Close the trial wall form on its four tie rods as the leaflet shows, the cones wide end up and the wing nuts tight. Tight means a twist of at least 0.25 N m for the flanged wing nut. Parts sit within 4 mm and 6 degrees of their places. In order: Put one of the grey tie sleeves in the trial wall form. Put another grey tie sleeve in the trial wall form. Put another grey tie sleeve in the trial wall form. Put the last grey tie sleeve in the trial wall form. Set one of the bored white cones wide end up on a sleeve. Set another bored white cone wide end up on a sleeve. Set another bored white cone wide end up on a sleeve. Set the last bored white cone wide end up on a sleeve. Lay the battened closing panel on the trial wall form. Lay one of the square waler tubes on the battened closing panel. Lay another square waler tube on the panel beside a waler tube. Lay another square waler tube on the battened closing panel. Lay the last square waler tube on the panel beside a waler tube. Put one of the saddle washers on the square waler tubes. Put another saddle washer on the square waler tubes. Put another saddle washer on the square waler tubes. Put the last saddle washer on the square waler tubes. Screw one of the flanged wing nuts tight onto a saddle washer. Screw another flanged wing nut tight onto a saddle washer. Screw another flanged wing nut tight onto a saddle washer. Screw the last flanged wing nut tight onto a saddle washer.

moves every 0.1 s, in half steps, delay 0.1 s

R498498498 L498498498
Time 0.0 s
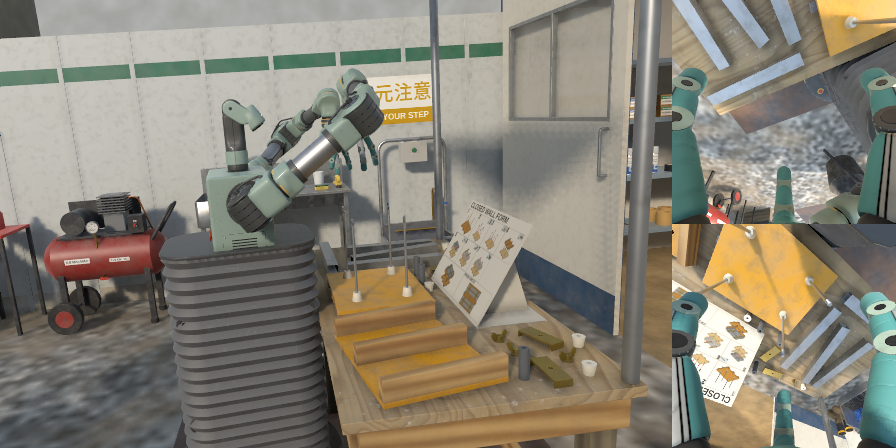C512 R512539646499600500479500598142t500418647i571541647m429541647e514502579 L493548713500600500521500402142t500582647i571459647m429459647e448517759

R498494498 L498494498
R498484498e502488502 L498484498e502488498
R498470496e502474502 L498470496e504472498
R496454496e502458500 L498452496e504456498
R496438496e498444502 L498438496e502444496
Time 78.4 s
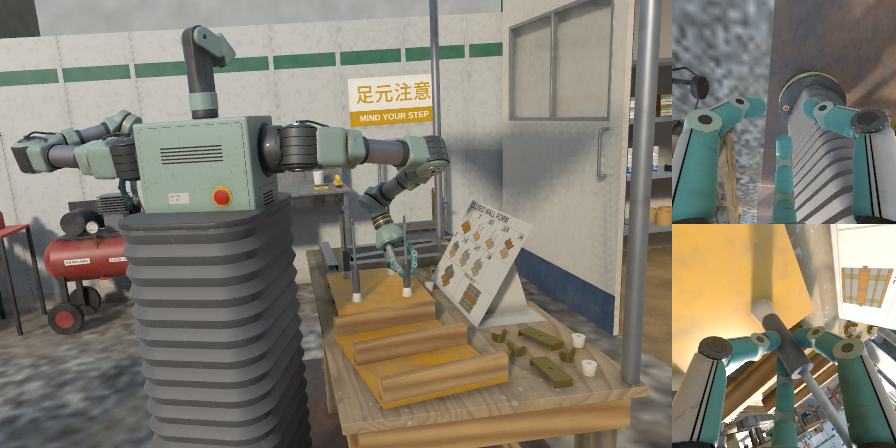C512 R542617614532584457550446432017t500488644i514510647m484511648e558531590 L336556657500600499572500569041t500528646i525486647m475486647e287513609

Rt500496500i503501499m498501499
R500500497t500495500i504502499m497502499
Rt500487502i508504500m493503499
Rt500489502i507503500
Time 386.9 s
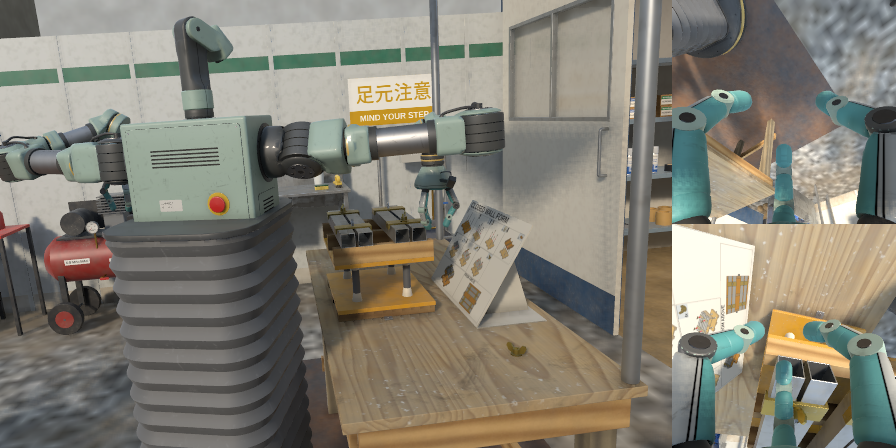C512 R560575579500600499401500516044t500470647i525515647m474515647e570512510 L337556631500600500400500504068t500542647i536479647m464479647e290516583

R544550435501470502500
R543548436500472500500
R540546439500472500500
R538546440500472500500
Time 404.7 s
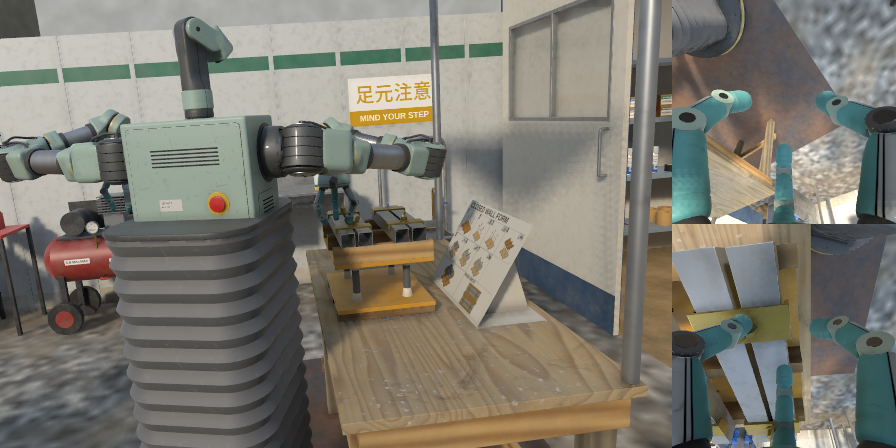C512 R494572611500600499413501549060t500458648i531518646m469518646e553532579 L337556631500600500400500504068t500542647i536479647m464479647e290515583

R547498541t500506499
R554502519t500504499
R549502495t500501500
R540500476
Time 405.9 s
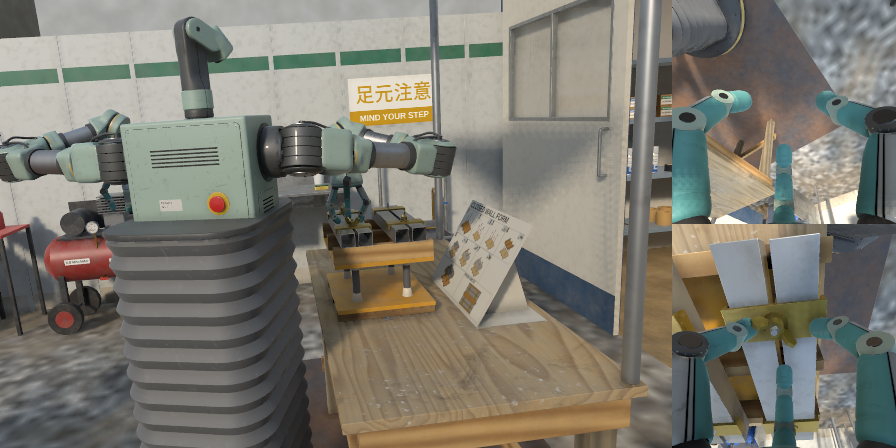C512 R503573611500600500413500549056t500464647i531518646m469518646e559530571 L337556631500600500400500504068t500542647i536479647m464479647e290515582

R497498487
R494498481t500499500
R489498475
R486498478
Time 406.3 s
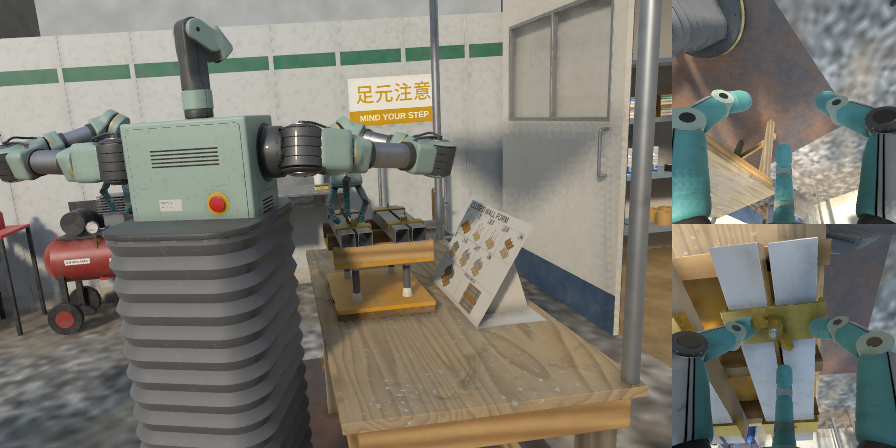C512 R503573610500600500413500549057t500463647i531518646m469518646e559530571 L337556631500600500400500504068t500542647i536479647m464479647e290515582

R488498484t500501500
Rt500501500
hold
hold
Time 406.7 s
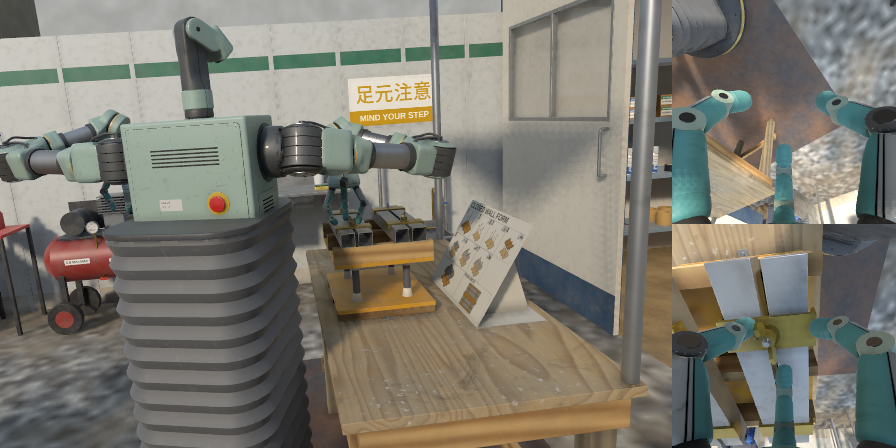C512 R501573608500600500413500549057t500462647i531518646m469518646e559531571 L337556631500600500400500504068t500542647i536479647m464479647e290515582

R499498496t500502499
hold
hold
R492498494t500502500
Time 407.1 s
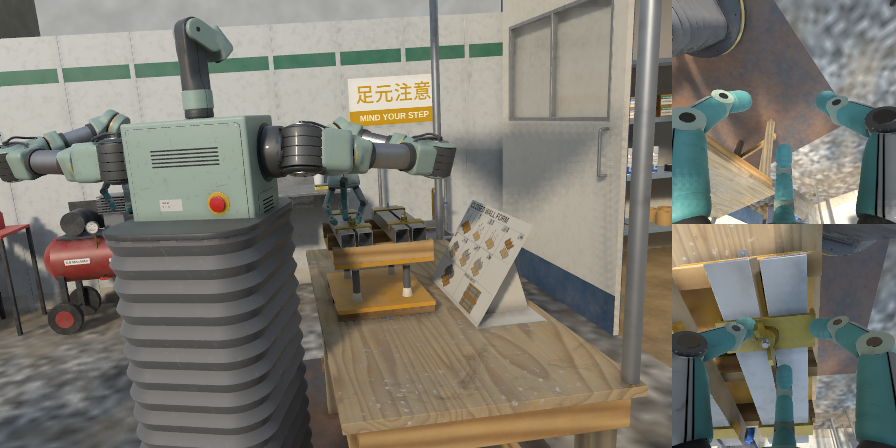C512 R501573608500600500413500549057t500463647i531518646m469518646e559531571 L337556631500600500400500504068t500542647i536479647m464479647e290515582

R485498492
R476498491t500502500
R475498493
hold
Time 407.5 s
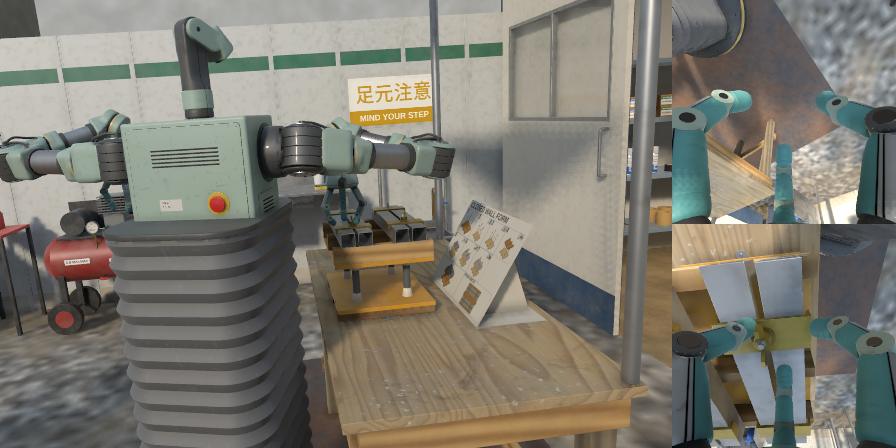C512 R500573607500600500413500549057t500463647i531518646m469518646e558531573 L337556631500600500400500504068t500542647i536479647m464479647e290515582

Rt500504499
R492498497
Rt500506499
Rt500507499
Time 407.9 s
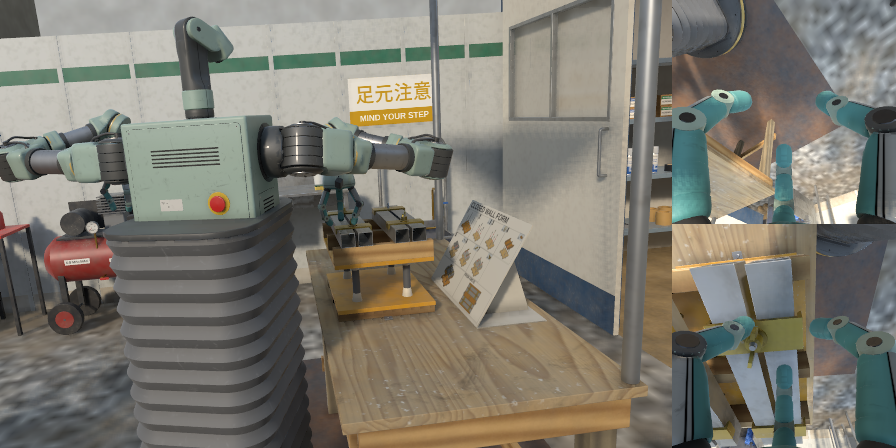C512 R498573607500600500413500549058t500461647i531518646m469518646e557531574 L337556631500600500400500504068t500542647i536479647m464479647e290515582

Rt500508498
hold
R489496499t500509498
R483496502
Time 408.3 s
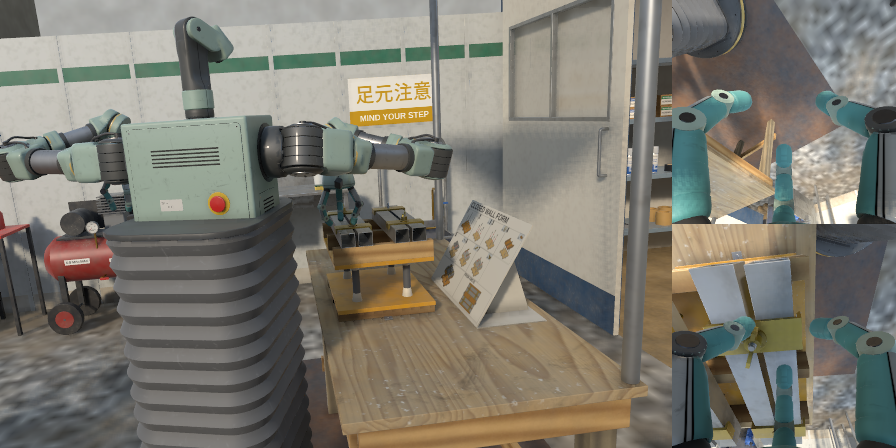C512 R498573607500600500413500549058t500461647i531518646m469518646e557531574 L337556631500600500400500504068t500542647i536479647m464479647e290515582

R478496506t500509498
R477496510
Rt500511498
R484496506
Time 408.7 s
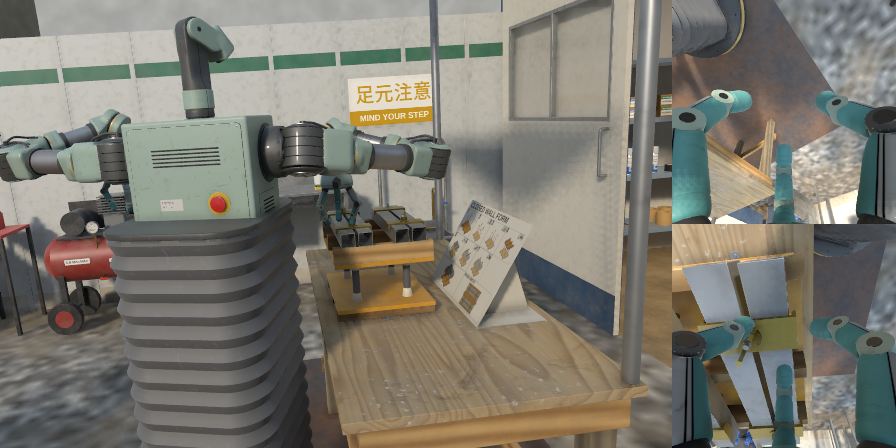C512 R496573607500600499413500549059t500460647i531518646m469518646e555532576 L338556631500600500400500504068t500542647i536479647m464479647e290515582

Rt500514497
Rt500516497
hold
Rt500518496
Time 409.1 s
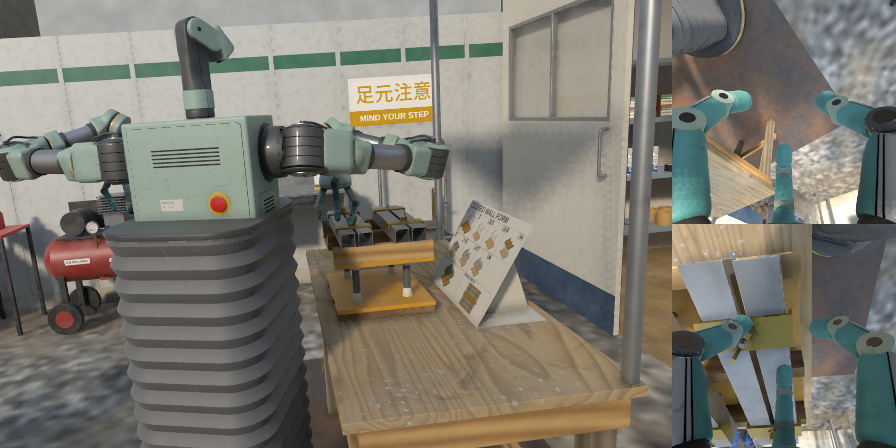C512 R495573608500600499413501549060t500459647i531518646m469518646e555532577 L338556631500600500400500504068t500542647i536479647m464479647e290515582

Rt500518496
R487498509t500519495
R482498516t500520495
R479496518
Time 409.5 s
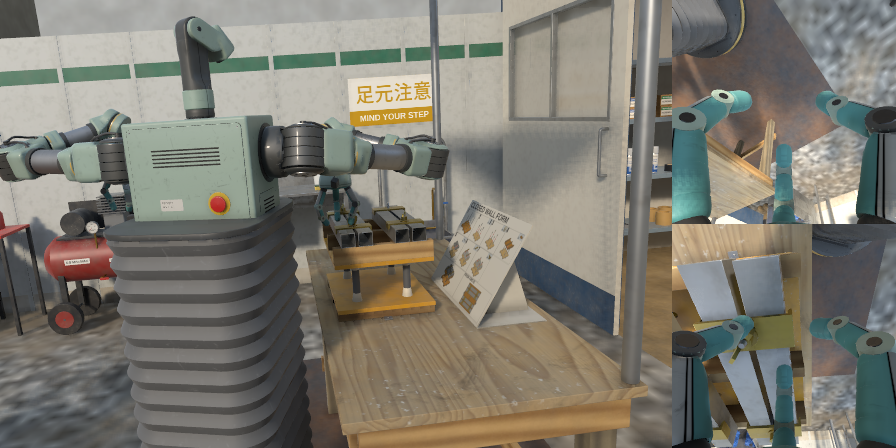C512 R495573608500600499413501549059t500460647i531518646m469518646e555532577 L338556631500600500400500504068t500542647i536479647m464479647e290516582

R483496517t500521494
hold
Rt500523494
Rt500524493
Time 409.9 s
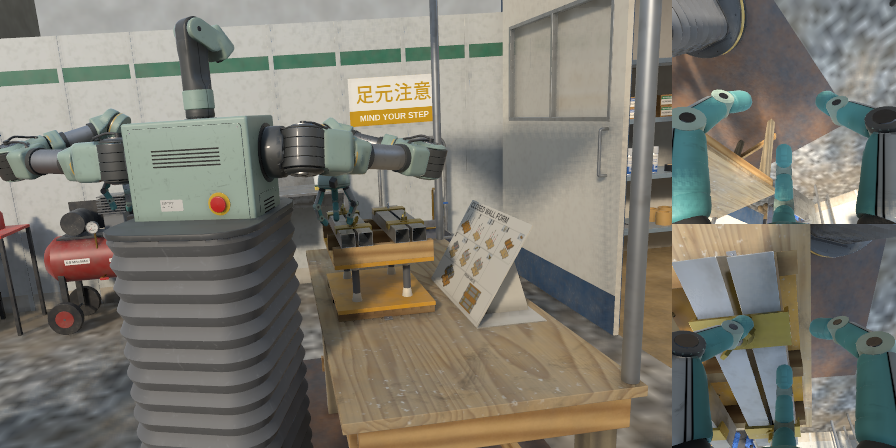C512 R494573608501600498413501550059t500459647i531518646m469518646e554532579 L338556631500600500400500504068t500542647i536479647m464479647e290516583

hold
Rt500525493
R488496511t500526492
R495496504
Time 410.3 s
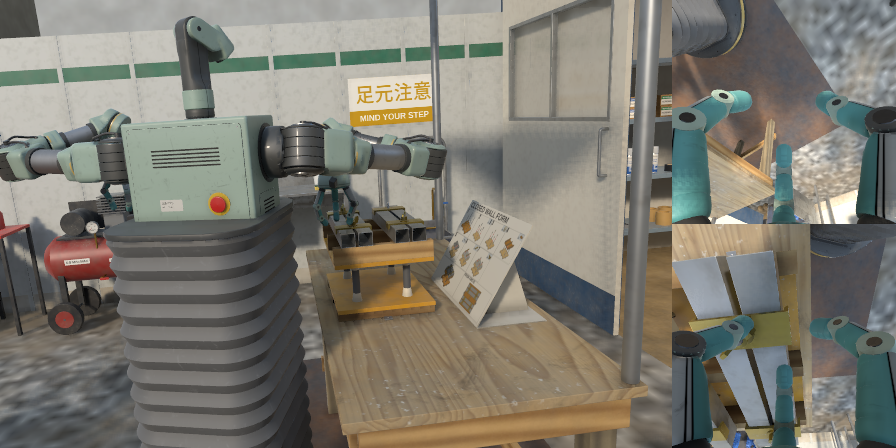C512 R494573608501600498413501550059t500460647i531518646m469518646e554532579 L338556631500600500400500504068t500542647i536479647m464479647e290516583

R504496499t500527491
R512492492t500527491
R515484490
R512462489
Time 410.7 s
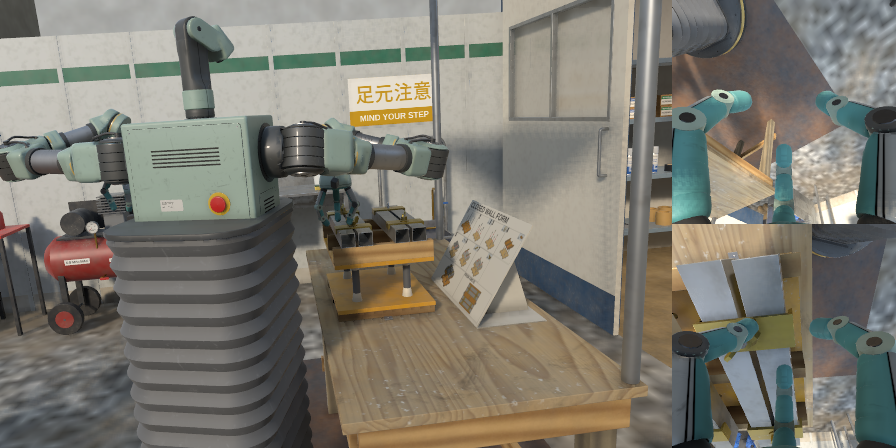C512 R496573608500600499413501550055t500466646i531518646m469518646e555532577 L338556631500600500400500504068t500542647i536479647m464479647e290516583

R512440492
R530432489t500512495
R559442483500496500500t500501500
R603454469500494500500t500484506
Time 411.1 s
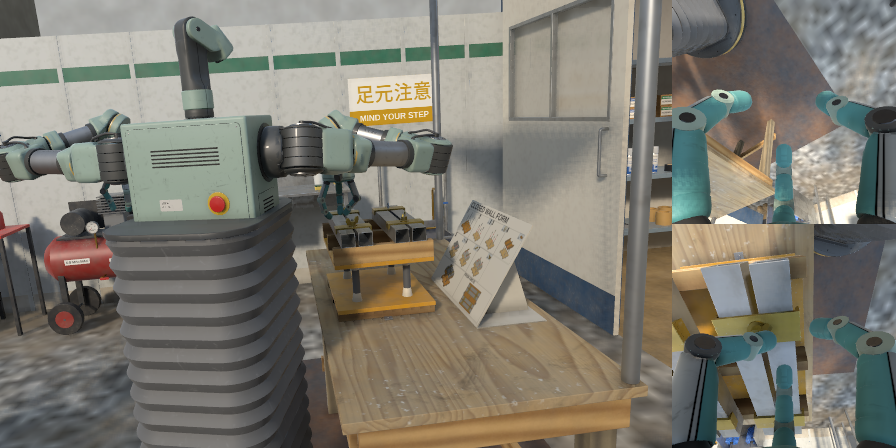C512 R498567606500600500413500549042t500485639i531518646m469518646e557528575 L337556631500600500400500504068t500542647i536479647m464479647e290515582

R636458455500488500500t500481506
R659460448500484500500t500485504
R667462445500482500500
R662472446500482500500
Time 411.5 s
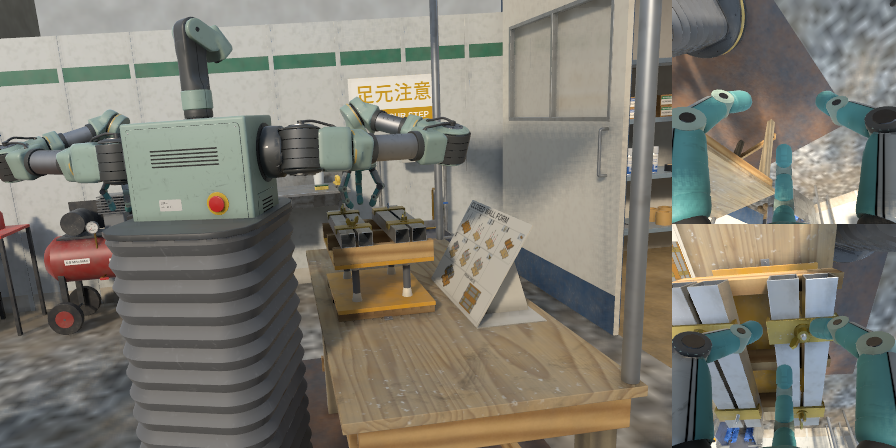C512 R516560601500600500411500545054t500467646i531518646m469518646e566521557 L337556631500600500400500504068t500542647i536479647m464479647e290515582

R651480451502484499500
R622488460502488499500
R588494470
R551498482499496498500
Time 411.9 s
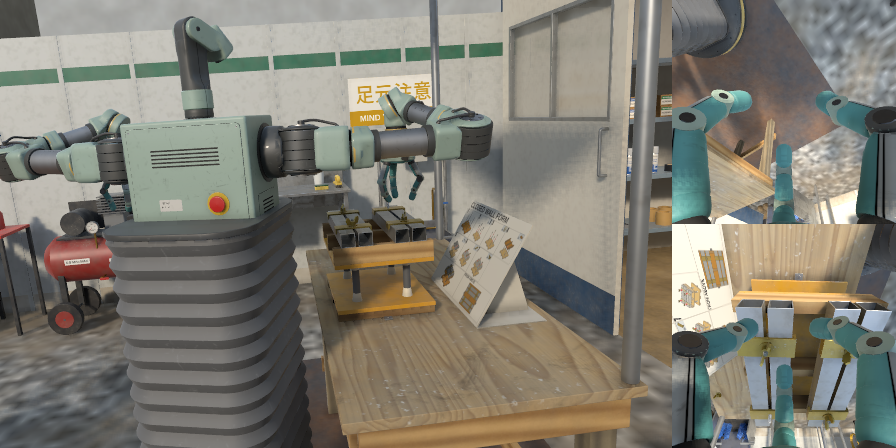C512 R540556594499600500407499537056t500464646i531518646m469518646e571517534 L337556631500600500400500504068t500542647i536479647m464479647e290516582

hold
hold
hold
R500498497
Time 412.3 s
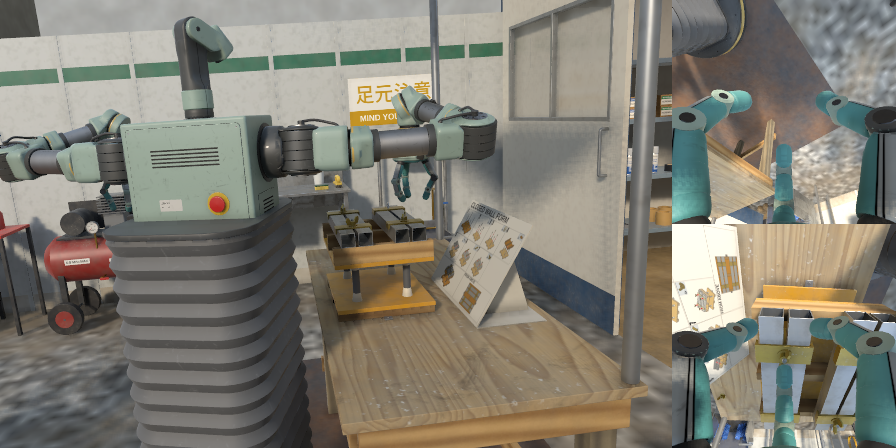C512 R546556592500600500406500535056t500464646i531518646m469518646e572516529 L337556631500600500400500504068t500542647i536479647m464479647e290516583

hold
hold
B500501499
B500503496
B499506491
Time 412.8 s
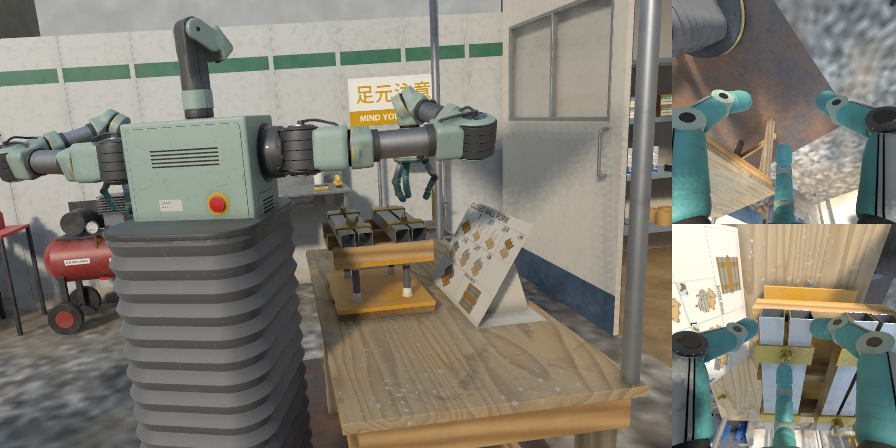C512 R547556591500600500406500535056t500464646i531518646m469518646e572516529 L337556631500600500400500504068t500542647i536479647m464479647e290516583

B499509486
B499513482
B499516478
B499518474
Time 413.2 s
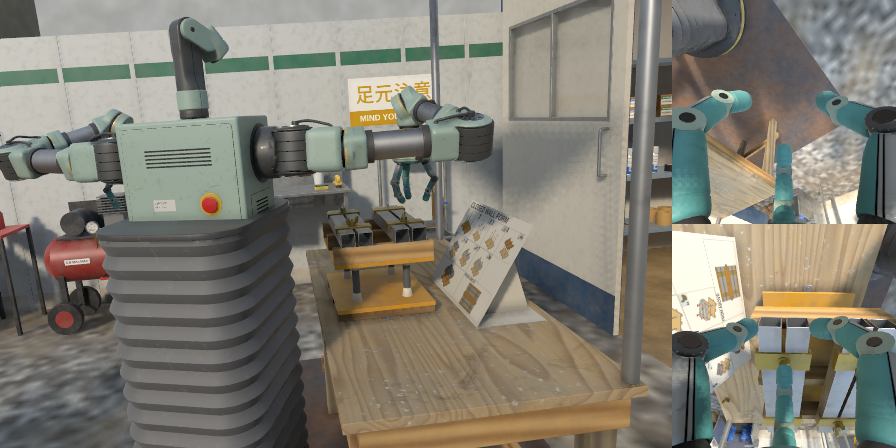C512 R545557587500600500408500539056t500464646i531518646m469518646e568516524 L338556635500600500400500508068t500542647i536479647m464479647e288516588

B499521470
B499524466
B498527461
B498530457
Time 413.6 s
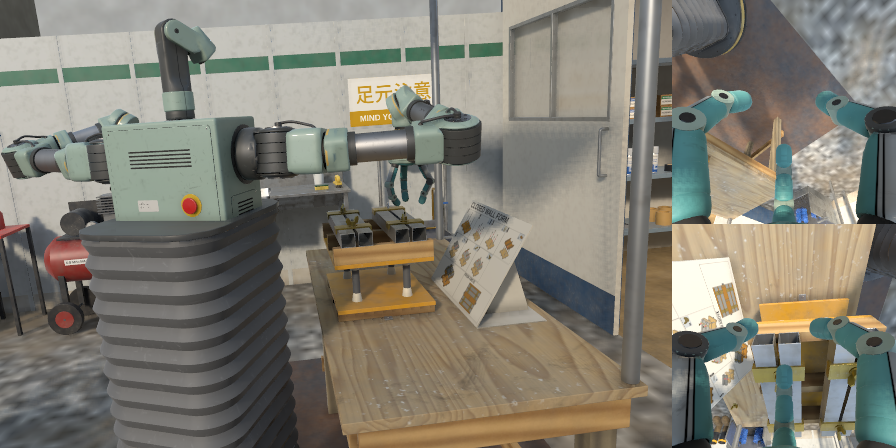C512 R541556577500600500412500547056t500464646i531518646m469518646e559516513 L339556644500600500401500517068t500542647i536479647m464479647e286516600

B498533454
B499535450
B499537446
B499540442
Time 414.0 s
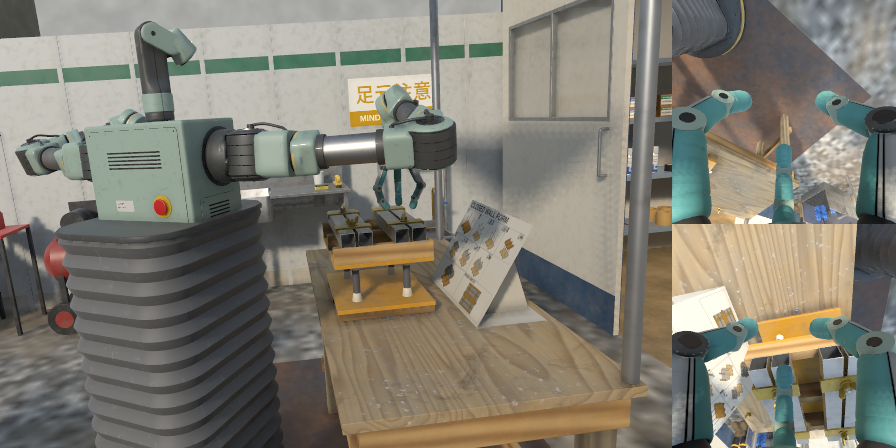C512 R533556563500600500419500559056t500464646i531518646m469518646e543516498 L342556657500600500405500530068t500542647i536479647m464479647e283516620

B498543440
B498545436
B498547433
B499549429
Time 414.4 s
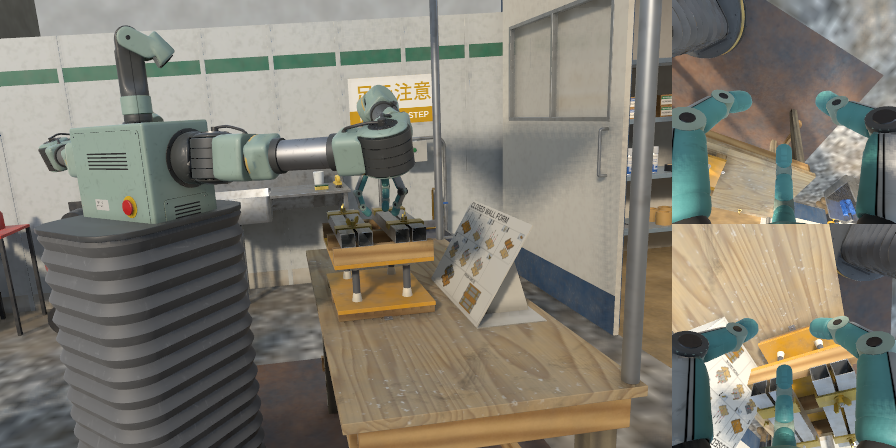C512 R521556547500600500431500572056t500464646i531518646m469518646e520516481 L349556672500600500411500546068t500542647i536479647m464479647e284516645

B499551427
B499553424
B499555422
B499557420
